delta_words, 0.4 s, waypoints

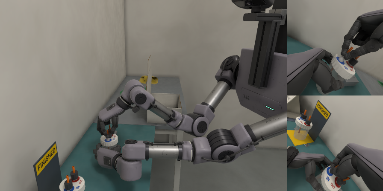R -150 449 772, -10 99 3, -96 -9 -27, 0, tips 16 39 124, 21 48 124, 5 51 122, -12 42 58, -28 40 52. L -148 521 794, 0 27 96, 100 0 0, 56, tips 15 -13 124, 24 -83 125, 5 -84 125, -14 -83 122, -34 -77 109. Base. Camera 594, 0 33 94, 100 0 0

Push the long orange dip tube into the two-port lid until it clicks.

R right 4 up 7 tipright 1t499508498i500498499m500498502r500500500l500500500 L right 4 down 5 tipright 1 close 15t507441473i498534492m499521495r498509500l500500500 B500500500
